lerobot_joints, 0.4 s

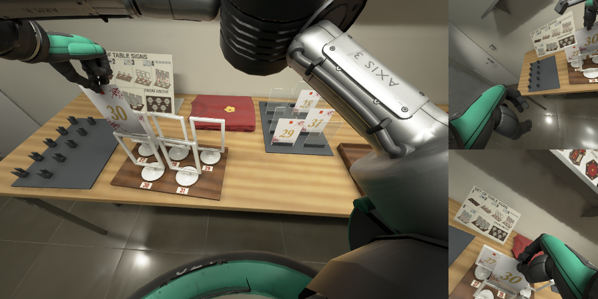R joints 113 -13 -95 67 -115 99 -74, 507 154 370, 23 -1 -97, 85 -48 21, 0, tips 15 42 123, 23 50 126, 7 51 124, -10 43 56, -22 42 51. L joints 109 116 -57 123 98 -100 19, 243 472 452, -2 0 -100, -98 -21 2, 22, tips 15 -28 124, 24 -65 125, 6 -65 125, -10 -40 66, -21 -39 60. Torso joints 356. Base. Head -17 48. Camera 89 -22 560, 62 -19 -76, -29 -96 1
{"right_j1.pos": 113.5, "right_j2.pos": -13.4, "right_j3.pos": -95.2, "right_j4.pos": 66.9, "right_j5.pos": -115.1, "right_j6.pos": 98.6, "right_j7.pos": -73.7, "right_grip.pos": 0, "right_thumb_x.pos": 15.3, "right_thumb_y.pos": 41.5, "right_thumb_z.pos": 123.2, "right_index_x.pos": 23.5, "right_index_y.pos": 49.8, "right_index_z.pos": 125.5, "right_middle_x.pos": 6.6, "right_middle_y.pos": 50.7, "right_middle_z.pos": 124.4, "right_ring_x.pos": -10.2, "right_ring_y.pos": 42.7, "right_ring_z.pos": 55.7, "right_little_x.pos": -21.9, "right_little_y.pos": 41.7, "right_little_z.pos": 51.1, "left_j1.pos": 109.2, "left_j2.pos": 116.0, "left_j3.pos": -57.4, "left_j4.pos": 122.8, "left_j5.pos": 98.4, "left_j6.pos": -100.5, "left_j7.pos": 18.6, "left_grip.pos": 23, "left_thumb_x.pos": 14.7, "left_thumb_y.pos": -28.4, "left_thumb_z.pos": 124.5, "left_index_x.pos": 24.0, "left_index_y.pos": -65.4, "left_index_z.pos": 125.3, "left_middle_x.pos": 6.3, "left_middle_y.pos": -65.1, "left_middle_z.pos": 125.3, "left_ring_x.pos": -10.0, "left_ring_y.pos": -40.1, "left_ring_z.pos": 66.0, "left_little_x.pos": -21.3, "left_little_y.pos": -39.1, "left_little_z.pos": 59.5, "t1.pos": 355.8, "forward.pos": 0.0, "left.pos": 0.0, "turn_left.pos": 0.0, "pan.pos": -16.7, "tilt.pos": 48.0}

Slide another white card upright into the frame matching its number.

{"right_j1.pos": 112.7, "right_j2.pos": -14.1, "right_j3.pos": -95.8, "right_j4.pos": 66.2, "right_j5.pos": -115.4, "right_j6.pos": 98.0, "right_j7.pos": -73.4, "right_grip.pos": 0, "right_thumb_x.pos": 21.4, "right_thumb_y.pos": 82.1, "right_thumb_z.pos": 97.3, "right_index_x.pos": 16.1, "right_index_y.pos": 24.8, "right_index_z.pos": 111.5, "right_middle_x.pos": 4.6, "right_middle_y.pos": 31.0, "right_middle_z.pos": 110.7, "right_ring_x.pos": -10.6, "right_ring_y.pos": 42.2, "right_ring_z.pos": 56.2, "right_little_x.pos": -21.2, "right_little_y.pos": 40.8, "right_little_z.pos": 51.9, "left_j1.pos": 109.2, "left_j2.pos": 116.0, "left_j3.pos": -57.4, "left_j4.pos": 122.8, "left_j5.pos": 98.4, "left_j6.pos": -100.4, "left_j7.pos": 18.6, "left_grip.pos": 23, "left_thumb_x.pos": 14.8, "left_thumb_y.pos": -28.2, "left_thumb_z.pos": 124.5, "left_index_x.pos": 24.2, "left_index_y.pos": -65.5, "left_index_z.pos": 125.5, "left_middle_x.pos": 6.2, "left_middle_y.pos": -65.1, "left_middle_z.pos": 125.2, "left_ring_x.pos": -10.1, "left_ring_y.pos": -40.7, "left_ring_z.pos": 65.4, "left_little_x.pos": -21.1, "left_little_y.pos": -39.2, "left_little_z.pos": 59.6, "t1.pos": 355.8, "forward.pos": 0.0, "left.pos": 0.0, "turn_left.pos": 0.0, "pan.pos": -16.7, "tilt.pos": 48.0}
